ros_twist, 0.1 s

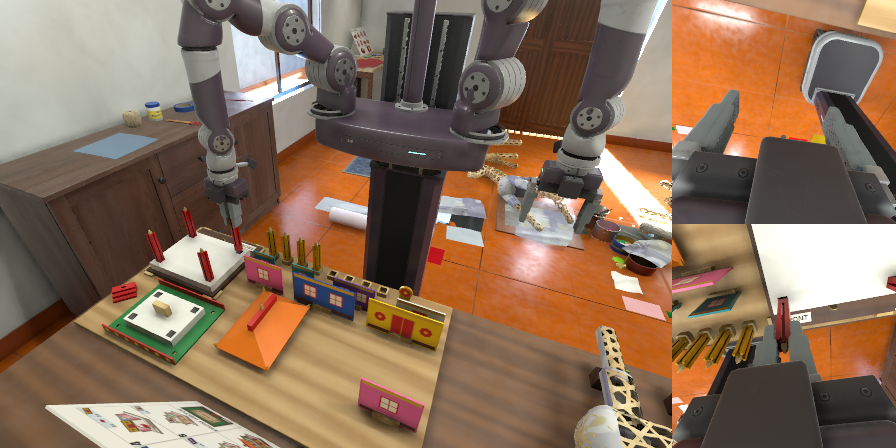R 339 -344 881, 0 0 -100, -1 -100 0, 15. L 165 374 983, 1 1 -100, 0 -100 -1, 94. Base. Camera 889 198 1384, -75 -33 -58, -41 91 1

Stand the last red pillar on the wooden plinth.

right_twist: {linear: {x: 0.004, y: -0.004, z: -0.030}, angular: {x: 0.00, y: 0.00, z: 0.00}}
right_gripper: {position: 0.000}
left_twist: {linear: {x: 0.000, y: 0.000, z: 0.000}, angular: {x: 0.00, y: 0.00, z: 0.00}}
left_gripper: {position: 0.094}
cmd_vel: {linear: {x: 0.000, y: 0.000}, angular: {z: 0.00}}
